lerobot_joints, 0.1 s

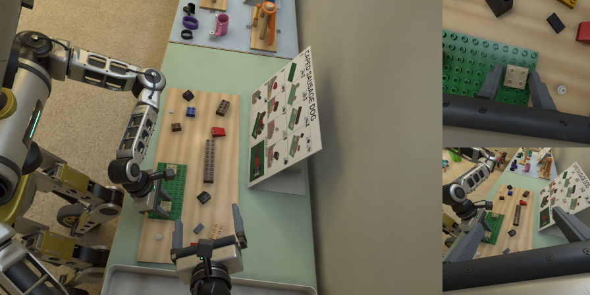R joints 56 38 -14 77 -64 99 -76, 492 -205 314, -2 94 -33, 92 14 36, 110. L joints 70 7 -94 107 -139 92 96, 391 -53 35, 46 -3 -89, -7 -100 0, 42. Torso joints 323. Base. Camera 445 -465 947, 10 56 -82, 99 -3 11
{"right_j1.pos": 56.0, "right_j2.pos": 38.5, "right_j3.pos": -14.3, "right_j4.pos": 77.3, "right_j5.pos": -64.2, "right_j6.pos": 99.2, "right_j7.pos": -76.5, "right_grip.pos": 100, "left_j1.pos": 69.5, "left_j2.pos": 7.5, "left_j3.pos": -94.4, "left_j4.pos": 106.8, "left_j5.pos": -138.8, "left_j6.pos": 92.1, "left_j7.pos": 95.6, "left_grip.pos": 39, "t1.pos": 323.0, "forward.pos": 0.0, "left.pos": 0.0, "turn_left.pos": 0.0}

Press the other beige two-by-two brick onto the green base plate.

{"right_j1.pos": 55.9, "right_j2.pos": 38.4, "right_j3.pos": -14.3, "right_j4.pos": 77.3, "right_j5.pos": -64.2, "right_j6.pos": 99.2, "right_j7.pos": -76.5, "right_grip.pos": 100, "left_j1.pos": 69.5, "left_j2.pos": 7.4, "left_j3.pos": -94.4, "left_j4.pos": 106.7, "left_j5.pos": -138.7, "left_j6.pos": 92.2, "left_j7.pos": 95.6, "left_grip.pos": 39, "t1.pos": 323.0, "forward.pos": 0.0, "left.pos": 0.0, "turn_left.pos": 0.0}
